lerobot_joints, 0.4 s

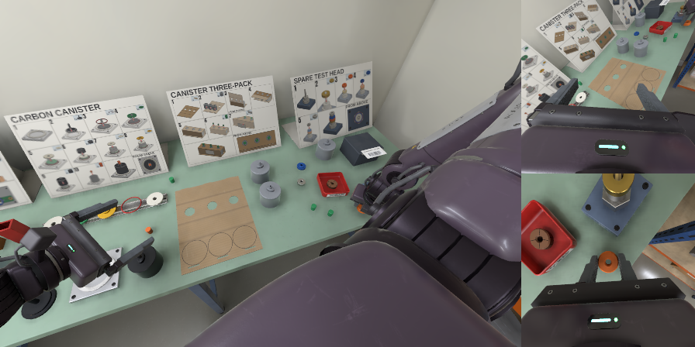R joints 2 119 -72 122 -14 -22 -11, 196 -566 31, 13 -34 -93, -94 -34 0, 37. L joints 27 61 -35 127 -42 -1 -137, 456 48 238, 37 -81 -45, -91 -22 -34, 110. Torso joints 825. Base. Camera 115 -50 653, 51 -40 -76, -61 -79 0
{"right_j1.pos": 1.8, "right_j2.pos": 118.5, "right_j3.pos": -71.5, "right_j4.pos": 121.5, "right_j5.pos": -13.7, "right_j6.pos": -22.2, "right_j7.pos": -11.2, "right_grip.pos": 34, "left_j1.pos": 27.1, "left_j2.pos": 61.3, "left_j3.pos": -34.6, "left_j4.pos": 127.2, "left_j5.pos": -41.5, "left_j6.pos": -1.0, "left_j7.pos": -137.3, "left_grip.pos": 100, "t1.pos": 825.5, "forward.pos": 0.0, "left.pos": 0.0, "turn_left.pos": 0.0}

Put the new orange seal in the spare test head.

{"right_j1.pos": 6.0, "right_j2.pos": 134.6, "right_j3.pos": -70.4, "right_j4.pos": 127.3, "right_j5.pos": -16.8, "right_j6.pos": -11.1, "right_j7.pos": -8.0, "right_grip.pos": 30, "left_j1.pos": 27.2, "left_j2.pos": 61.3, "left_j3.pos": -34.7, "left_j4.pos": 127.2, "left_j5.pos": -41.6, "left_j6.pos": -1.0, "left_j7.pos": -137.2, "left_grip.pos": 100, "t1.pos": 825.4, "forward.pos": 0.0, "left.pos": 0.0, "turn_left.pos": 0.0}
